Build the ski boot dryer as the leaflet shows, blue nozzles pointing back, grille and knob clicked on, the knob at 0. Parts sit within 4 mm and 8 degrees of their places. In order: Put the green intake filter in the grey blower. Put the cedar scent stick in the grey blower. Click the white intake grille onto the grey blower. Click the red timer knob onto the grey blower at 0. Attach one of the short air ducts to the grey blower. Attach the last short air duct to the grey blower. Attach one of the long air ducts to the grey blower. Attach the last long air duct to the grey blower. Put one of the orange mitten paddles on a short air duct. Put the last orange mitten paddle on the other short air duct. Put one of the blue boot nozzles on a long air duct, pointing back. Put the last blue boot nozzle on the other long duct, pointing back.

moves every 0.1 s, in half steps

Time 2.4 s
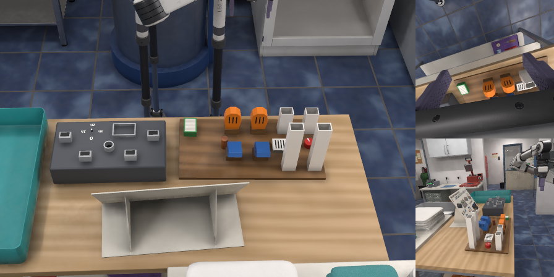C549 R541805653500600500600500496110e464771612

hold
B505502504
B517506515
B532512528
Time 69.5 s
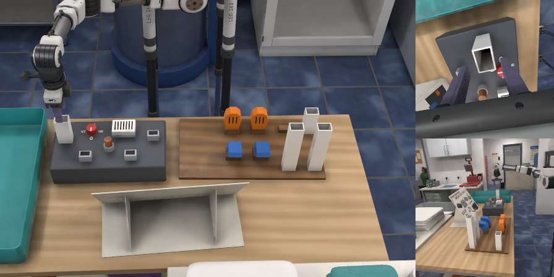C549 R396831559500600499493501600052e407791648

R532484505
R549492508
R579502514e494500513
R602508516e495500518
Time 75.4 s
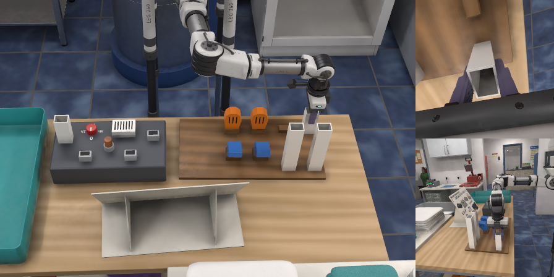C549 R596865593500600500497500600031e506797588

R500500500500500500490
R500500500500500500490
R500500500500500500490
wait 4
R500476500
R500452500
R494430499e492462503
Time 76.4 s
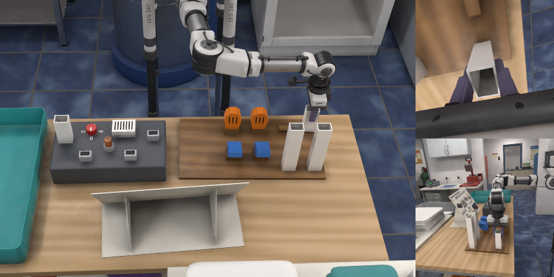C549 R596860593500600500497500600031e506795588

R485426496e485458503
R463428491e462460501
R440438485e440468500
R417442481e416472501
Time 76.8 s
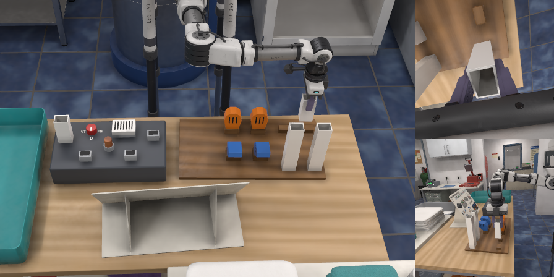C549 R589847591500600500497500600031e499787588

R405440480500498500500e405470506
R397444480e400470512
R393450477e396478517
R388466476e394492521
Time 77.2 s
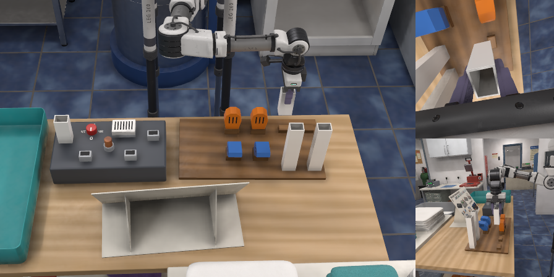C549 R569835587501600499496501600031e478781590

R384482474e391498527
R382492475e392502533
R382496475500498500500e392506541
R382498475e396512546
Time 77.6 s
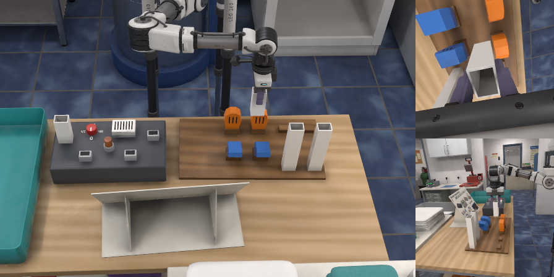C549 R546833581501600499496501600031e456782596

R382498475e404512550
R382496475e410510556
R382496475501498502500e415510559
R382496475
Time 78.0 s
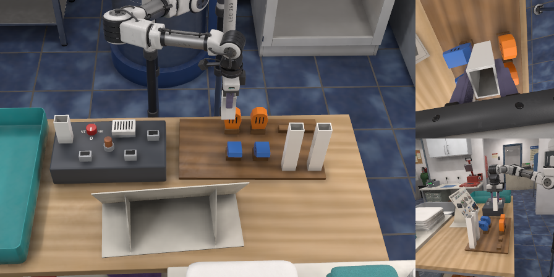C549 R522832576501600500495501600031e437784607

R382496475
R382498475e432516564
R382498475e440514564
R382496475e447510564
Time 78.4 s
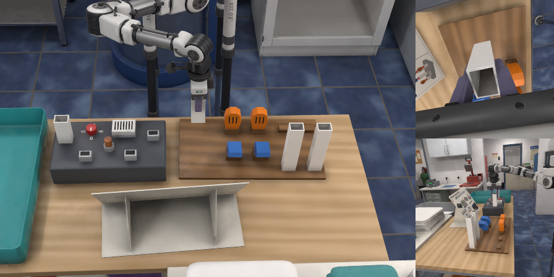C549 R498832571501600500494500600031e423788620

R382496475e453510563
R381496476500498500500e460512558
R386500477e467496556
R413506481e478478546
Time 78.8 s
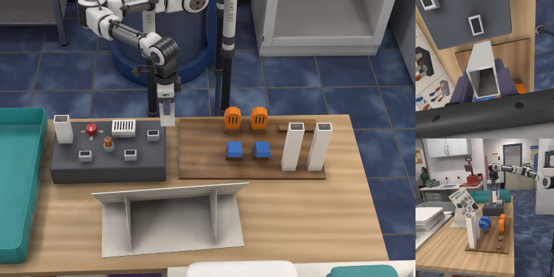C549 R474831566501600500493500600031e414790632

R443510487e488480529
R469514494
R483516497
R492518498
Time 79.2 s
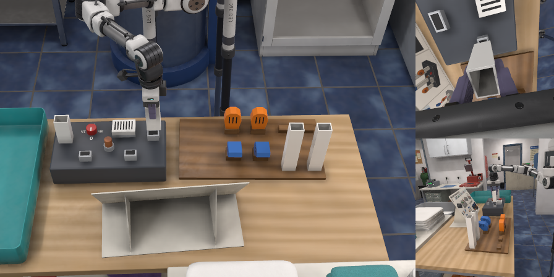C549 R466834564501600500493500600031e412788636

R496520501
R498514501
hold
hold
R502500499
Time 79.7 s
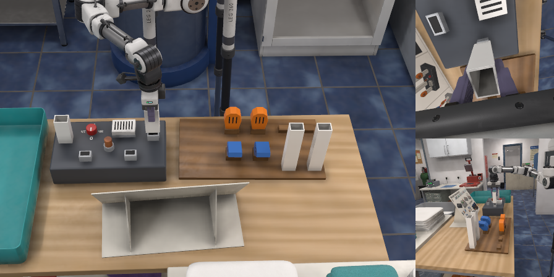C549 R465836564501600500493500600031e412790637

R502504499
R499508498
R500510500
R500510500498500501500
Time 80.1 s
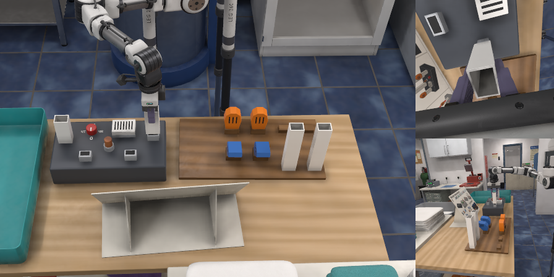C549 R465838564501600500493500600031e412791637

R500512500
R500512500
R500512500
R500510500501498502500
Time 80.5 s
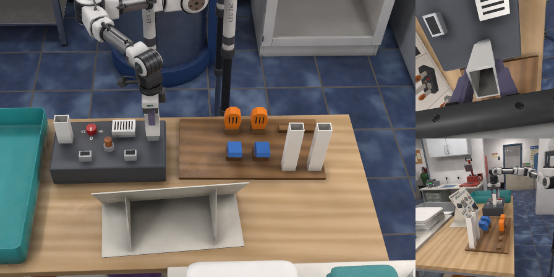C549 R465840564500600499493501600031e411792637

R500510500
R500510500
R500510500
R500512500
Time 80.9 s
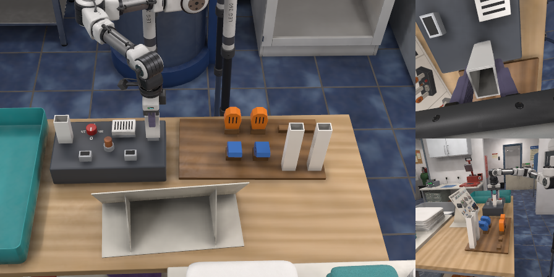C549 R465842564500600500493500600031e412793636

R500512500e498498504
R500512500
R500510500
R500510500
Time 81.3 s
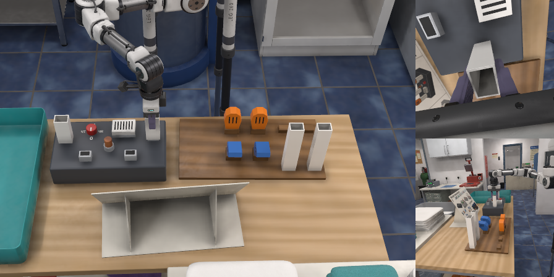C549 R465845564500600500493500600031e411793637

R500510500
R500510500
R500510500
R500510500
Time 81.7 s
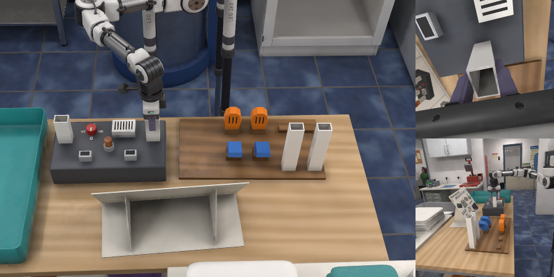C549 R465847564500600499493500600031e411794637

hold
R500504500
hold
hold
R500500500
hold
hold
hold
R500500500500500500517
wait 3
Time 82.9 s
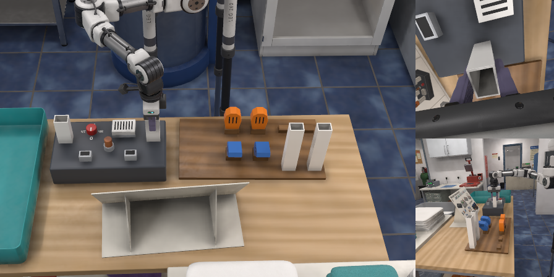C549 R465847564500600500493500600036e411795636

hold
hold
hold
hold
R500478500
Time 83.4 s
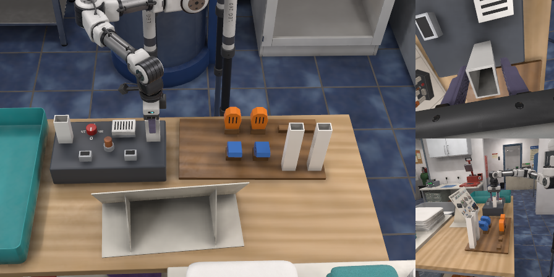C549 R465847564500600500493500600048e411795636

R500454500
R502428499
R506420498500500500506e508458497
R511434498e510462493
